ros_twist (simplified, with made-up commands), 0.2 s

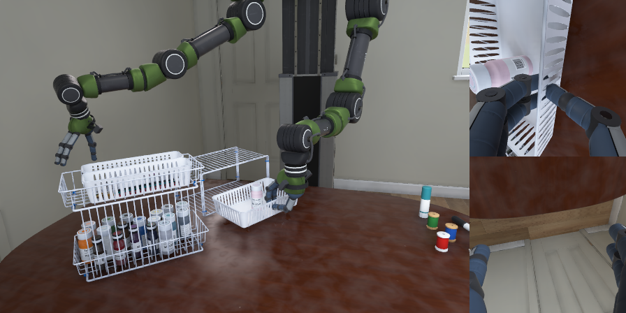R 594 -671 937, 20 -15 -97, 98 1 20, 126, tips 0 -75 146, 12 74 147, -12 74 147. L 523 -19 807, -33 -51 -79, 42 67 -61, 0, tips 0 5 143, 12 -7 146, -12 -7 146. Camera 1433 190 1234, -90 -33 -28, -33 94 -4

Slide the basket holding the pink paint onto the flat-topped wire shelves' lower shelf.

right_twist: {linear: {x: 0.000, y: 0.000, z: 0.000}, angular: {x: 0.00, y: 0.00, z: 0.00}}
right_gripper: {position: 0.126}
right_thumb: {thumb_x: 0.000, thumb_y: 0.000, thumb_z: 0.000}
right_index: {index_x: 0.000, index_y: 0.000, index_z: 0.000}
right_middle: {middle_x: 0.000, middle_y: 0.000, middle_z: 0.000}
left_twist: {linear: {x: -0.066, y: -0.102, z: -0.005}, angular: {x: 0.03, y: 0.00, z: 0.00}}
left_gripper: {position: 0.000}
left_thumb: {thumb_x: 0.000, thumb_y: 0.004, thumb_z: 0.005}
left_index: {index_x: 0.000, index_y: 0.002, index_z: -0.006}
left_middle: {middle_x: 0.000, middle_y: 0.003, middle_z: -0.005}
